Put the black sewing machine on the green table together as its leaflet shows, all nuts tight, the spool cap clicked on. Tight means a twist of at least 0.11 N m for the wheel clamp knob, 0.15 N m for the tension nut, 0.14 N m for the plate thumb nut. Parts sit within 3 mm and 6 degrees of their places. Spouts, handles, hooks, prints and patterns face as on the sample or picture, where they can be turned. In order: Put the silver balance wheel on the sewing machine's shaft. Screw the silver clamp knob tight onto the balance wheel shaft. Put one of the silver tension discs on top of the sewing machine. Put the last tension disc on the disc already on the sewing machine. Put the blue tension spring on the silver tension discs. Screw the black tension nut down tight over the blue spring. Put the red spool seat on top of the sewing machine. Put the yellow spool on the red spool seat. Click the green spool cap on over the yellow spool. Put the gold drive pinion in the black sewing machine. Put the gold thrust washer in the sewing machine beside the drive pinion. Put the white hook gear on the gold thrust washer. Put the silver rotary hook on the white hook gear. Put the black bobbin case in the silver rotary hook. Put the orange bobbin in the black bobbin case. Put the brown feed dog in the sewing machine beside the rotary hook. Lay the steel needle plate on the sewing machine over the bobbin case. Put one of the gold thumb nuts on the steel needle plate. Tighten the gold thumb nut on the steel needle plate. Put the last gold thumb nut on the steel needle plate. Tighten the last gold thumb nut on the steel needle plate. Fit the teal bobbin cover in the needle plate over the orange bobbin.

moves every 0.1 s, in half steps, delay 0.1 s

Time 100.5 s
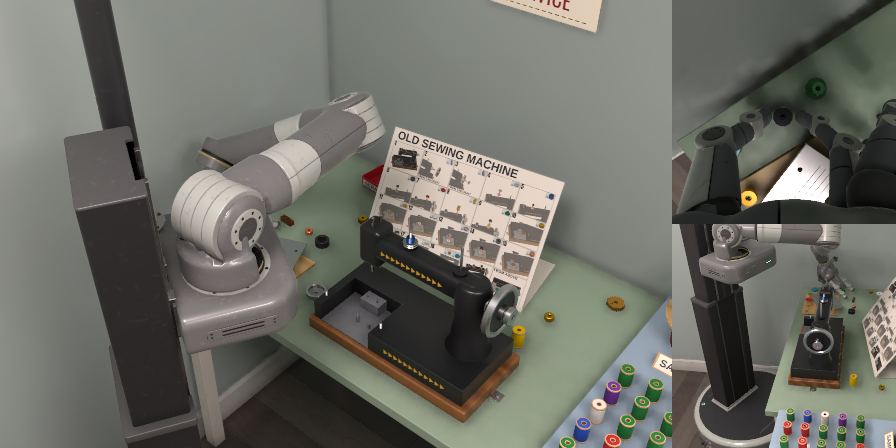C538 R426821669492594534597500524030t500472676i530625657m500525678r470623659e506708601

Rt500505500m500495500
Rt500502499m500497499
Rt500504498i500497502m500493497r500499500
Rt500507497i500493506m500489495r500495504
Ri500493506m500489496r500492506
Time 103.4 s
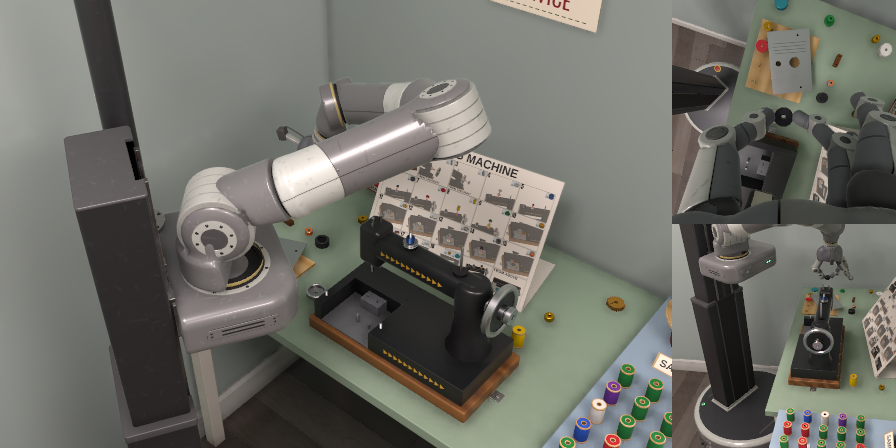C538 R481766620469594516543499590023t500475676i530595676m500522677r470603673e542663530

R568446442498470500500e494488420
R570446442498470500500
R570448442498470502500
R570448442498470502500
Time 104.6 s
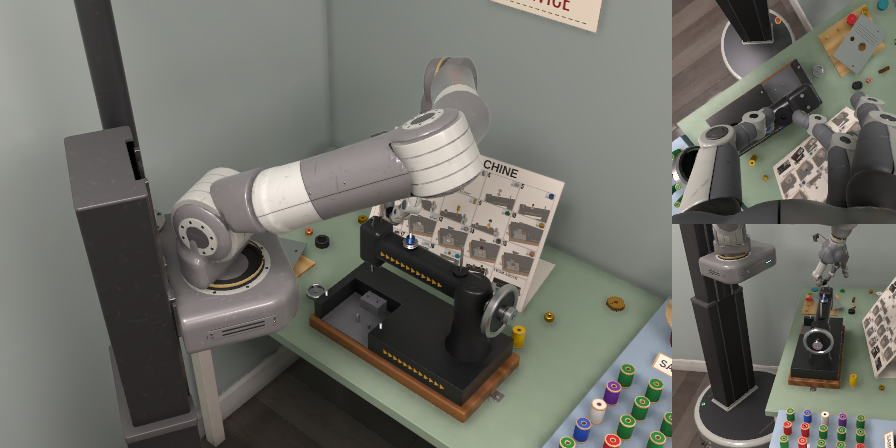C538 R527745582466594494477498597023t500475676i530595676m500522677r470603673e534653493

R534514479498488500500
R523510485498490500500
R513506492
R505502495
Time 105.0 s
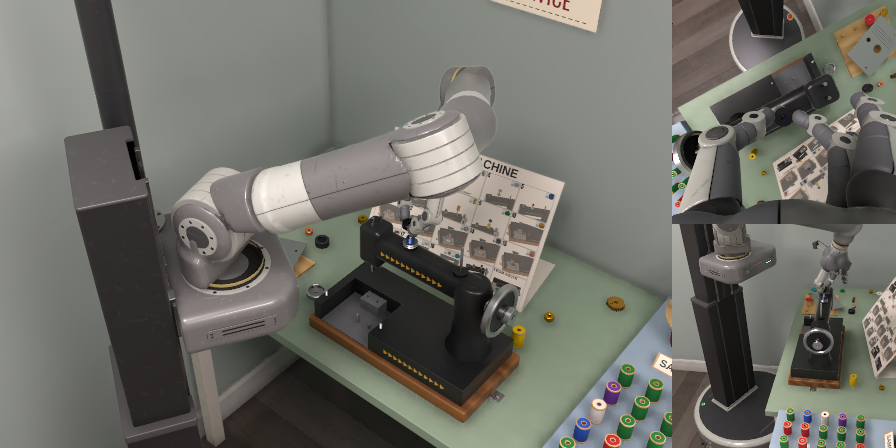C538 R534747578466594491469498595023t500475676i530595676m500522677r470603673e534654492

hold
hold
hold
hold
hold
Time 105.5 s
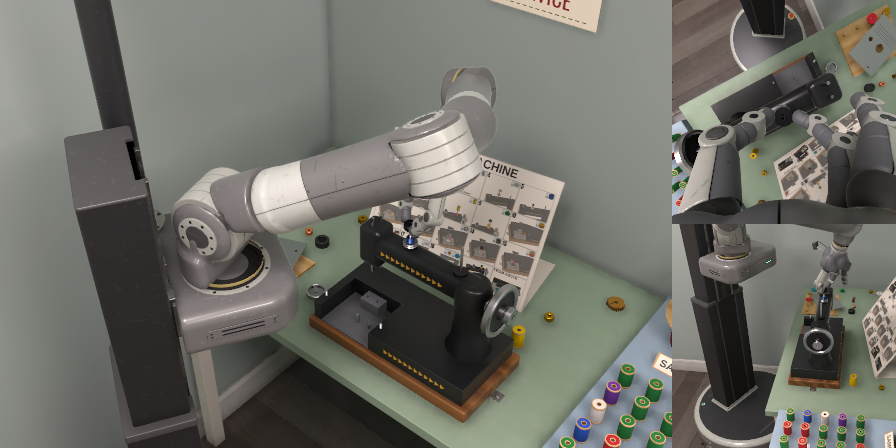C538 R534748577467594490469499595023t500475676i530595676m500522677r470603673e534654492

hold
R500502500
R502506500e504508499
R502508500e506510499
R502508500e504508501
R500510500
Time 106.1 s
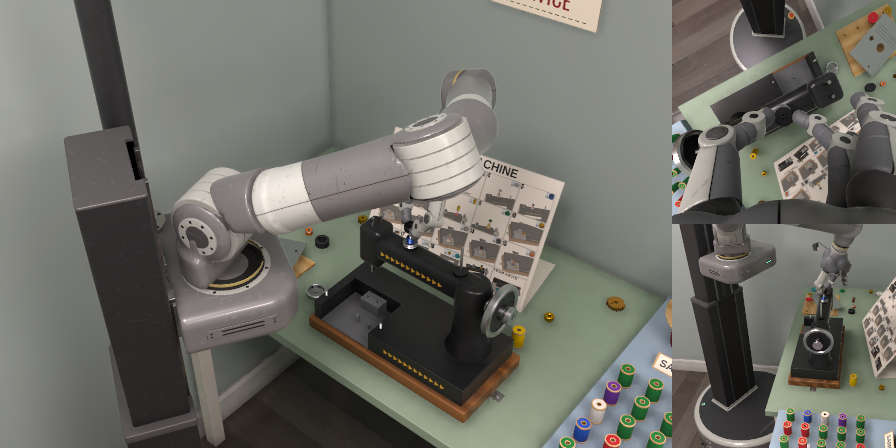C538 R534749577467594490469499595023t500475676i530595676m500522677r470603673e534655492

R500508500
R500506500
R500506500
R500506500
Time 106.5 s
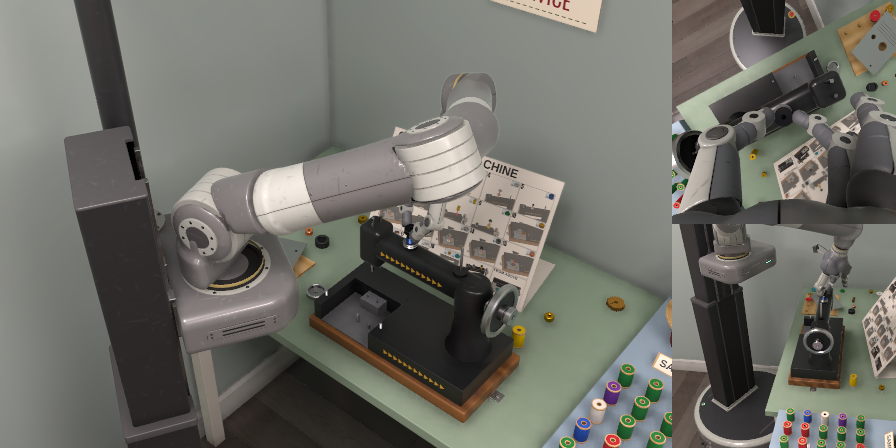C538 R535751577467594490469499595023t500475676i530595676m500522677r470603673e535656492

R500502500
Rm500491498
Rt500508497m500490497
Rt500507497m500491497
R500502500t500504499m500495499r500503498
R500506500t500500501m500499500r500501500
R511506510t500498500m500501500
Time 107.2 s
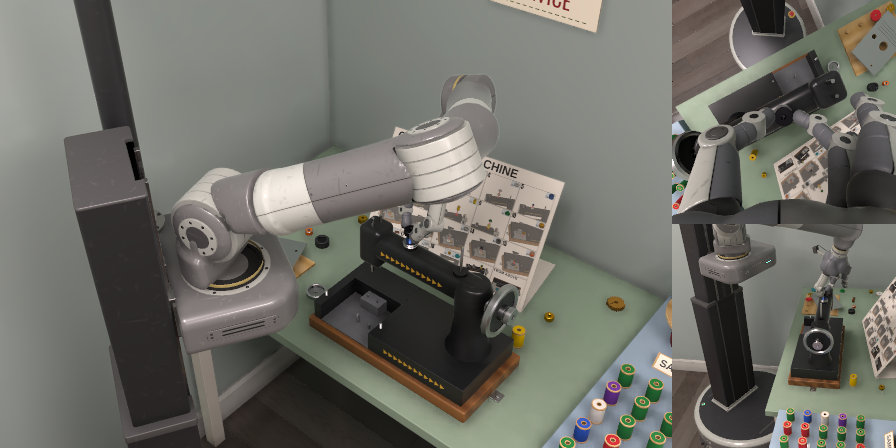C538 R535751577467594490469499595024t500475676i530595676m500522678r470603674e535656492

R530504531t500498500m500502500
R519502535r500500501
R467500517m500501500r500498501e503504505
R433498486i500504498r500503498e492498474
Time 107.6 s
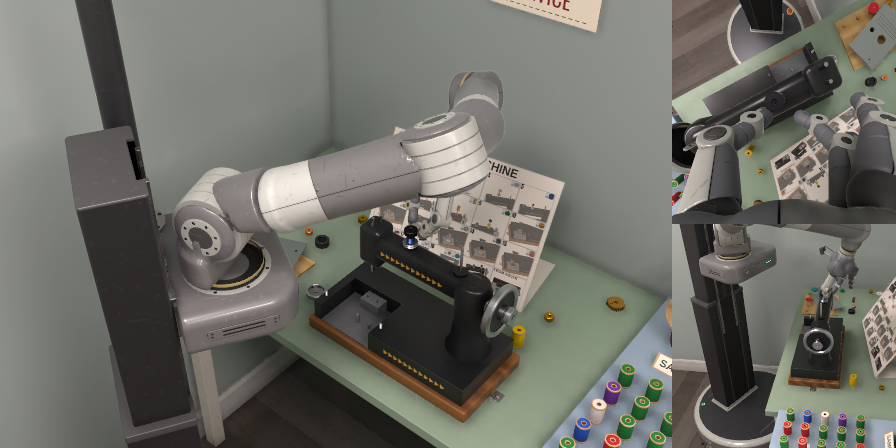C538 R538752582467594490469499595030t500471676i530595676m500524678r470603673e537657497

R424498456t500506499r500504498e481492453
R463500452t500512498e478492448
R525500457t500506499i500510495r500507495e485496467
R564500480t500501500i500517490m500501500r500509493e499502494
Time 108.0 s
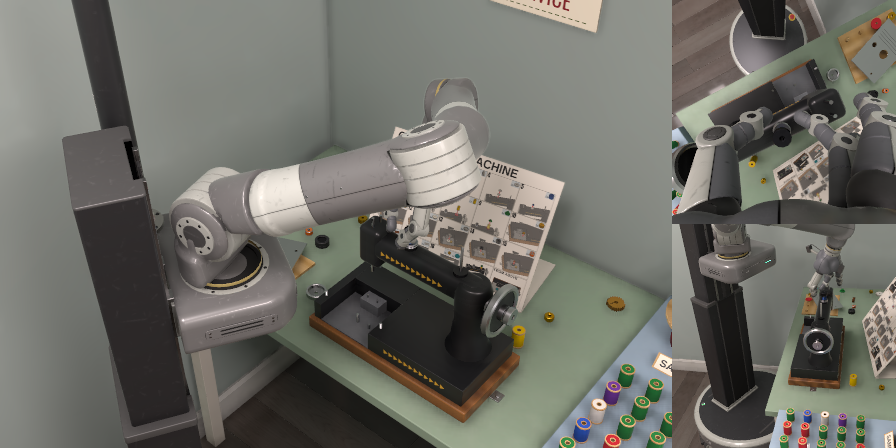C538 R528752574468594490468499595028t500473676i530599674m500524678r470607671e534656489

R572500515i500519488r500511492e516508529
R566502543t500499500i500513491m500491498r500511492e523510548
R528502551m500486497r500509493e521510550
R477500543i500504497m500495499r500506495e511504532
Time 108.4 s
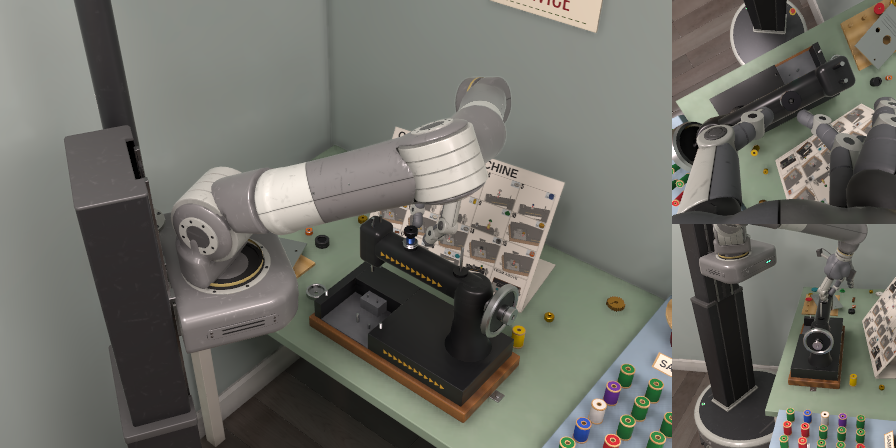C538 R542752578466594490469498595030t500473676i530619662m500527679r470617664e536657493

R434498518i500504497m500499500r500505495e499498504
R427500487i500503497m500501500e488492474
R428500456r500505496e481492453
R465498452t500512498i500502498r500503497e479494450
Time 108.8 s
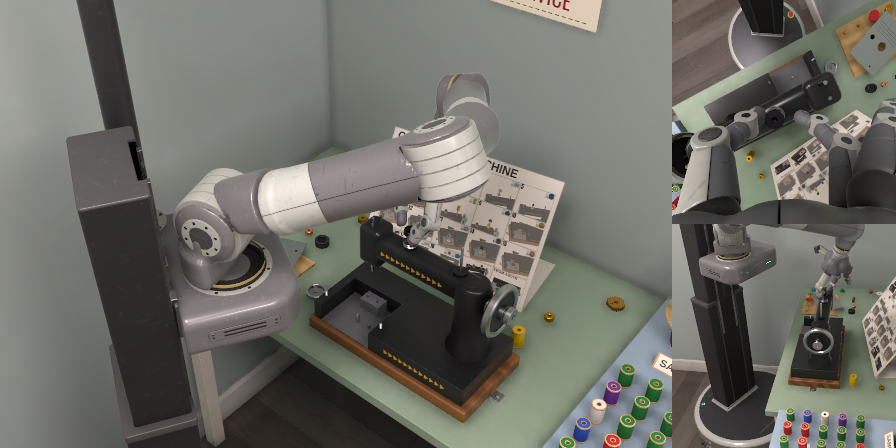C538 R530752579467594490468499595035t500466677i530621660m500524678r470618663e536657495

R523500457t500506499i500503497r500505496
R564502480t500502499i500503497r500505496
R574500516i500503497r500505496
R566502543t500499500i500503497m500491498r500504496e523512546
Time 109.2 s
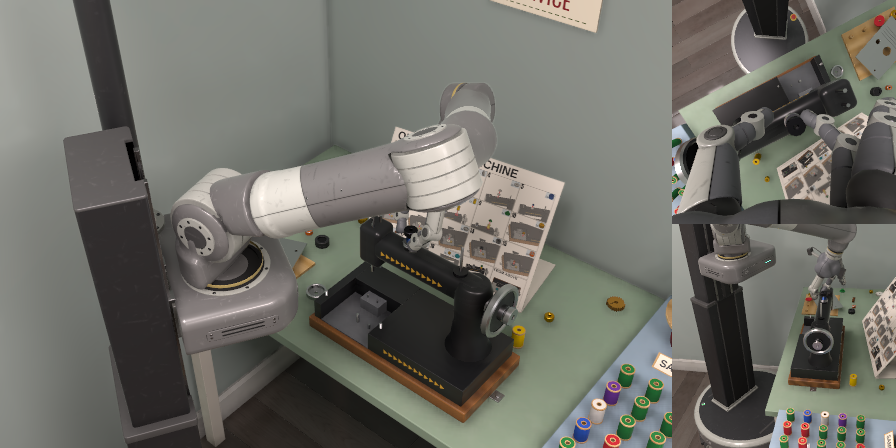C538 R535752573466594491468498595041t500474676i530619662m500538681r470622659e533656488

R526502551i500503497m500485497r500502498e523516548
R477500543i500503497m500495499e513508532
R436498518i500503497m500499500r500504496e499498504
R427500487m500501500e490492474
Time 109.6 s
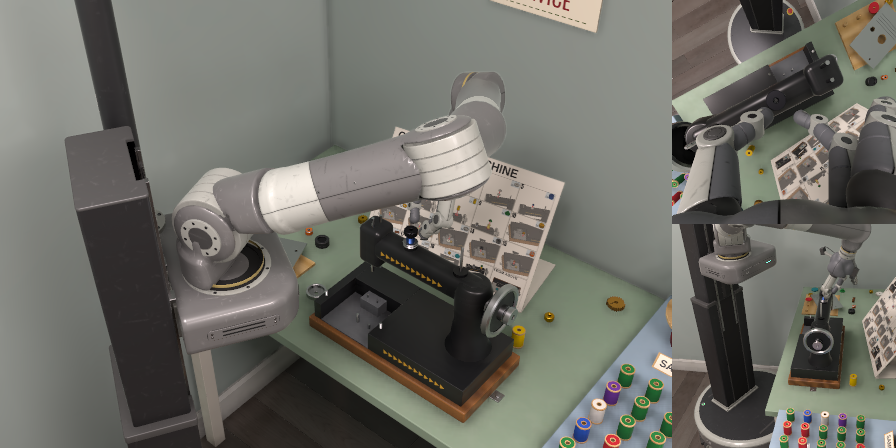C538 R538752582467594490468499595029t500471676i530617664m500524678r470622659e538658497

R428500458t500506499i500505496e481492453
R465500452502500500500t500511498e478492448
R523500457i500506495e484496463
R564500480t500502500i500505496e499502494
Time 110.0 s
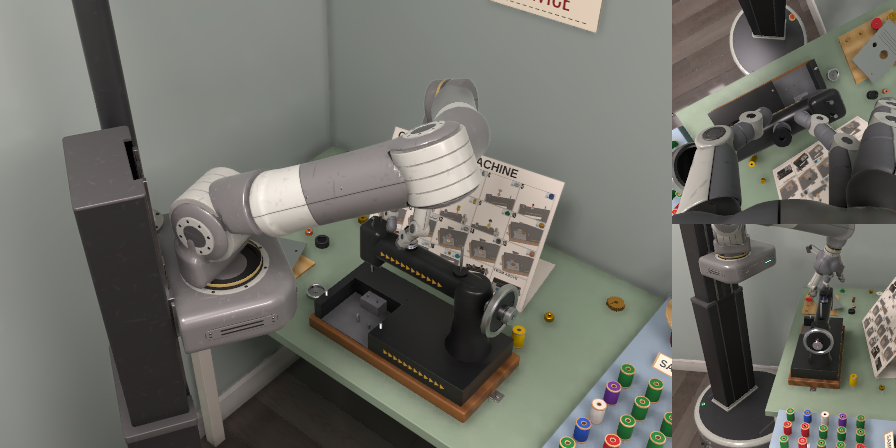C538 R528752574468594490468499595029t500472676i530620661m500525678r470622659e534656489

R575500514i500504496e516508529
R566502543t500499500e523510548
R528504551m500485497e521510550
R479500543m500495499e513506534
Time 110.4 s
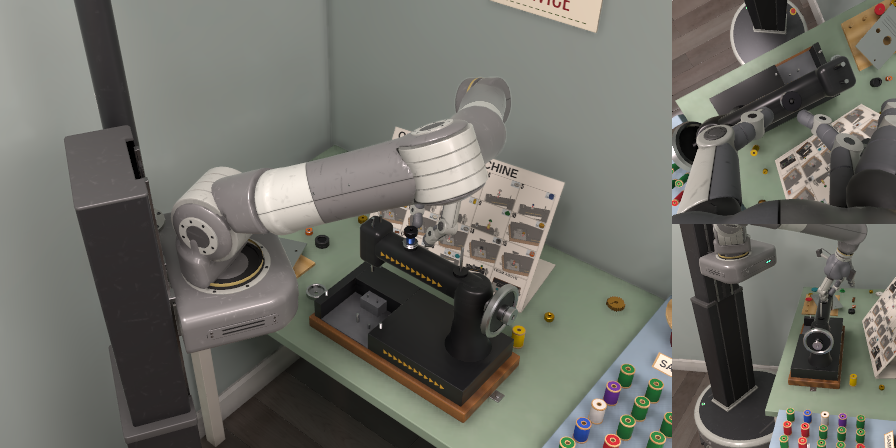C538 R542753578466594490468498595031t500473676i530624658m500527678r470622659e536658493

R436498518m500499500e499498504
R425500486e488492474
R428500456t500506499m500501500e481492453
R465498452t500512498e478492448
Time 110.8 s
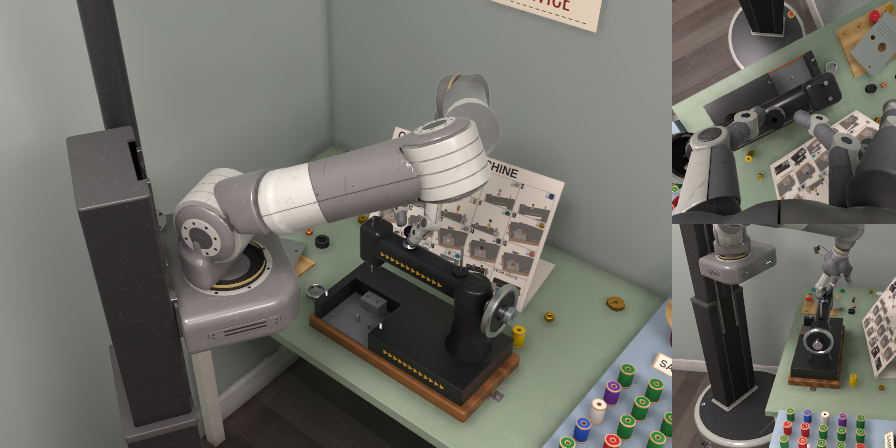C538 R530753579467594490468499595035t500466677i530624657m500524678r470622659e536657495

R523500459t500505499e485496465
R564502480e499502494
R575500514e516508529
R566502543t500499500e523510548
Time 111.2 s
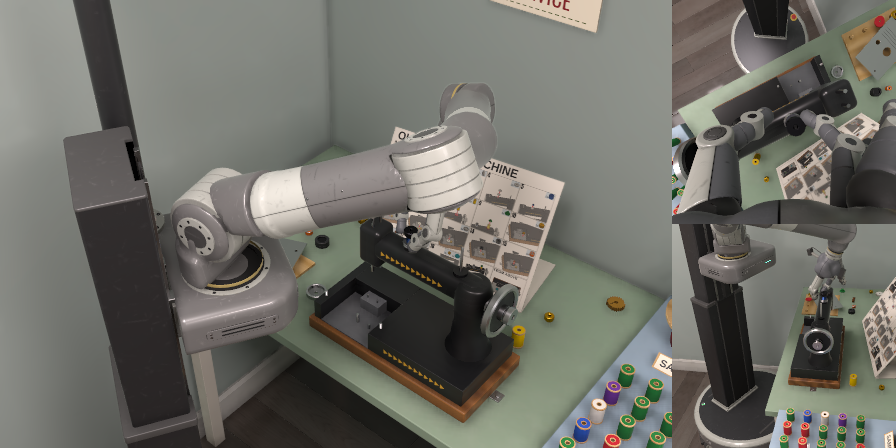C538 R535752573466594491468498595041t500473676i530624657m500537680r470622659e534656488

R528502551m500485497e521510550
R479500543m500494499e511504532
R434498518m500499500e499498504
R425500486e490494474
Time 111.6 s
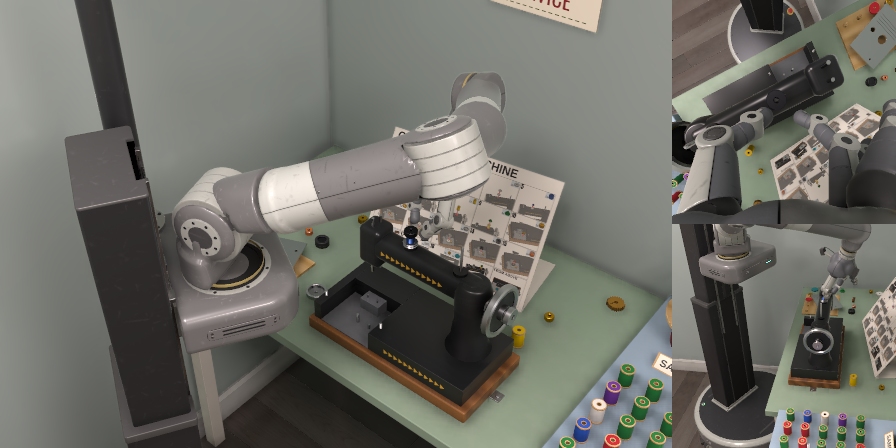C538 R538753582467594490468499595029t500471676i530624657m500523678r470622659e538658497

R428500458t500506499e481494453
R467500452t500512498m500501500e479494452
R525500457t500505499e484494463
R564500480e499502494
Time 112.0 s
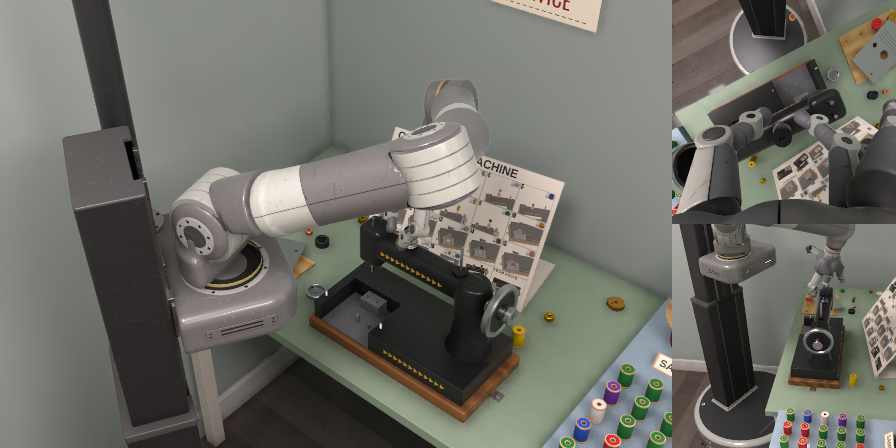C538 R528752574468594490468499595029t500473676i530624657m500524678r470622659e534656489

R575500514e516510529
R566502543m500491498e523510548
R528502551t500499500m500485497e521510550
R477500543m500495499e513504534
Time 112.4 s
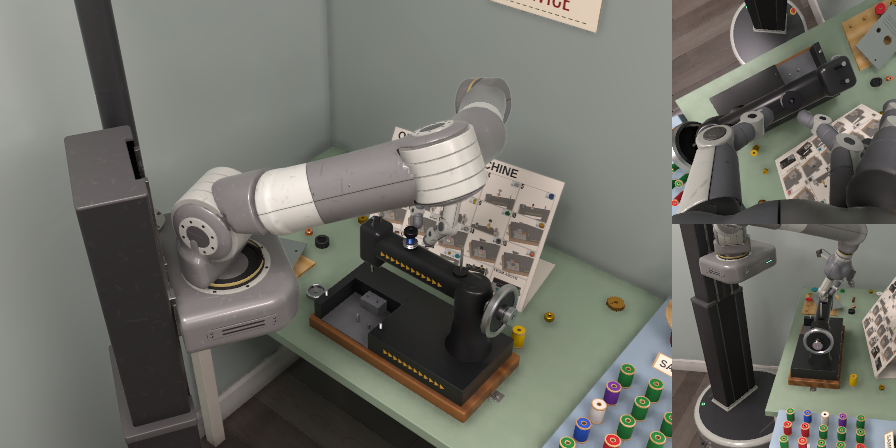C538 R542753578466594490468498595030t500473675i530624657m500527678r470622659e536658493

R434498518m500499500e499498504
R427500487m500501500e488492472
R428500458t500506499e481494453
R467498452t500511498e479492450
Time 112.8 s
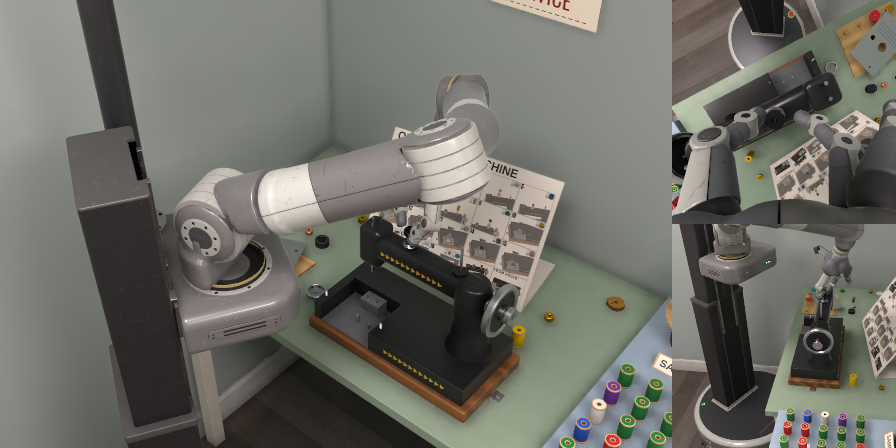C538 R530753579467594490468499595035t500466677i530624657m500524678r470622659e537657495

R525500457t500505499e485496465
R562502479t500502500e499502494
R572502515e514508528
R558502533e516506537
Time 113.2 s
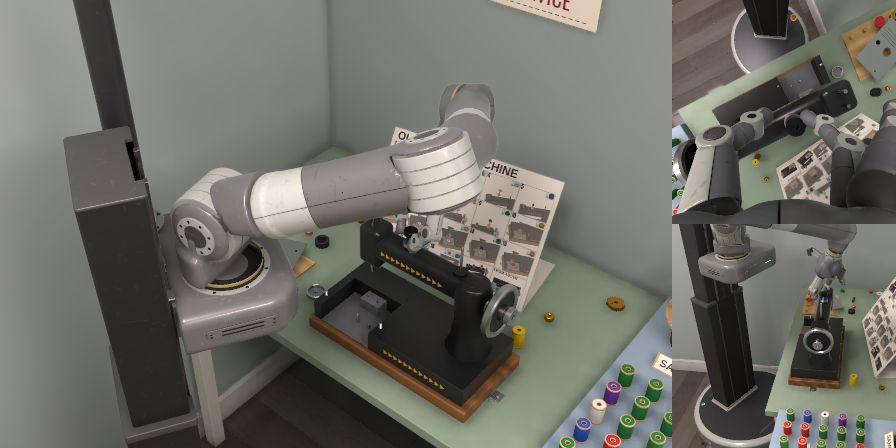C538 R535752573466594491468498595041t500473675i530624657m500537680r470622659e534657488

R501502522m500485497e507502519
R460498508m500494499e500498502
R467498503m500498500
Rm500499500
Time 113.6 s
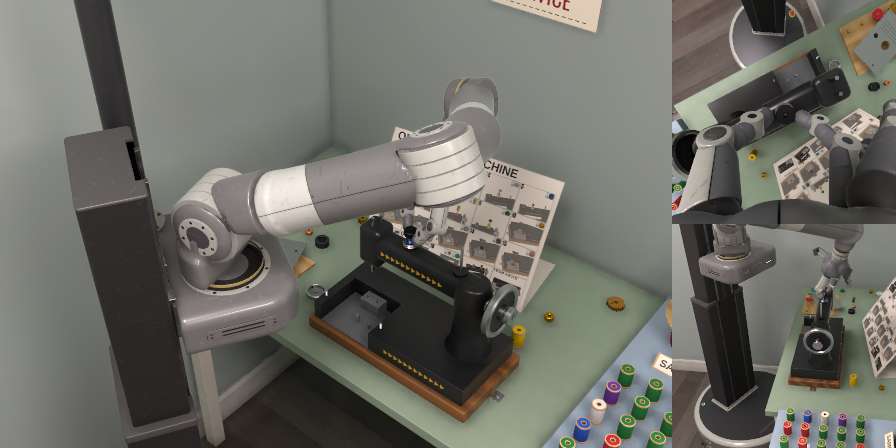C538 R535753577467594490468498595028t500473676i530624657m500525678r470622659e536658492

hold
Rm500501500
R509498509
R530498529
